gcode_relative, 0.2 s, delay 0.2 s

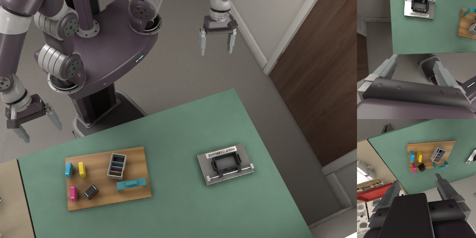R 192 -372 267, 41 -2 -91, 40 90 16, 94. L 357 255 281, 35 -26 -90, -58 -82 1, 94. Base. Camera 690 -420 1234, -22 36 -91, 71 69 10

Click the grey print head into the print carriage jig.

T1 G91 G1 X-9.2 Y-11.6 Z-25.0 A-7.7 B11.4 C25.4 S94.0
